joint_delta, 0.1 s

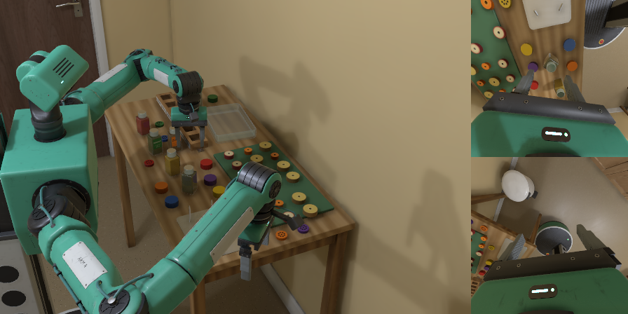R joints 116 69 -95 108 -75 105 -106, 502 -403 284, 0 0 -100, -56 -83 0, 110. L joints 94 55 -77 127 102 -101 -25, 440 222 212, 0 -1 -100, -99 15 0, 64. Torso joints 561. Base. Camera 263 -1279 1154, 18 81 -55, 98 -21 1

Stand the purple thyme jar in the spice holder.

R500500500500499500500500 L447535496527452521292500 B500500500
